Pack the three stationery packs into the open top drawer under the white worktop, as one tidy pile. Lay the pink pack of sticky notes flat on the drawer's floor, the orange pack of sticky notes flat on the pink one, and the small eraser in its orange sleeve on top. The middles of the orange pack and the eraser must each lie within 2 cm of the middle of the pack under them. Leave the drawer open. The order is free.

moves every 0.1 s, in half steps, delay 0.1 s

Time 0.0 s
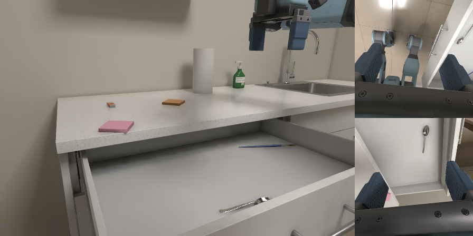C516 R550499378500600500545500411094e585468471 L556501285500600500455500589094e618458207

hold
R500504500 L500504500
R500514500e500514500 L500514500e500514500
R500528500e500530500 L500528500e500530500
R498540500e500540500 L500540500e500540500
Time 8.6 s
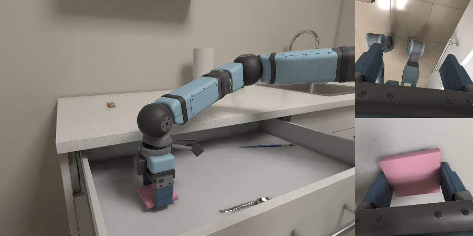C516 R485583367500600500544500410075e554513436 L556533285500600500455500589094e618491207

R500510500500500502515e498494498
R500504500
hold
hold
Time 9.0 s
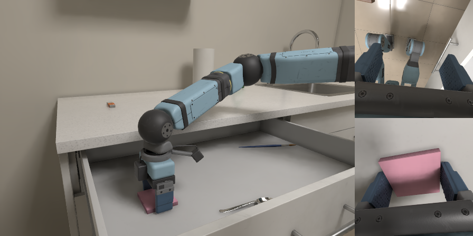C516 R485586367500600500544500410089e553513435 L556533285500600500455500589094e618491207

hold
hold
R500478500500500500504
R500454500
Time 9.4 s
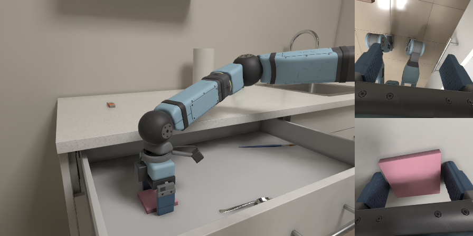C516 R485586367500600500544500410094e554513435 L556533285500600500455500589094e618491207

R500426500500498498500
R500406500500496498500
R500396504502490496500
R501394512505486494500e501460506
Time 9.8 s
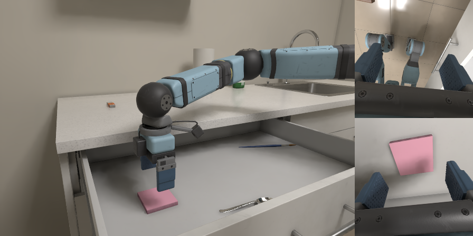C516 R485568367501600500546500411094e554509437 L556533285500600500455500589094e618491207

R502396522505484492500e507460511
R505400537505482492500e509466515
R505412557505482492500e514472523
R506426575505482492500e525478536
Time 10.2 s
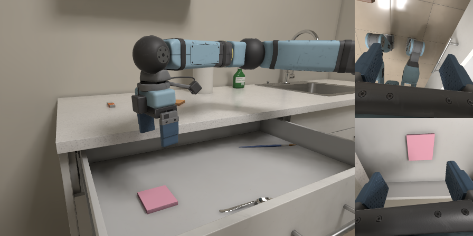C516 R486545374506600504558500418094e556501440 L556533285500600500455500589094e618491207

R506446591505482494500e527486540
R507466603506484495500e536492549
R509484607506484495500
R509496609506482495500
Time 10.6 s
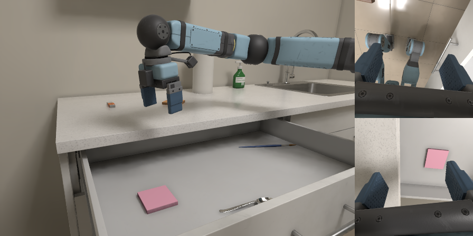C516 R488535395509599509568500427094e562497449 L556533285500600500455500589094e618491207

R507500609506482495500
R507500609506484495500
R509500609506484495500
R509500609506484495500
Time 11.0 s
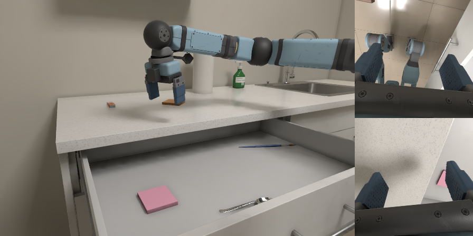C516 R490534419512598515577500436094e571498459 L556533285500600500455500589094e618491207

R506500611508482495500
R507500609508482495500
R509500609506484497500
R507500609506484497500
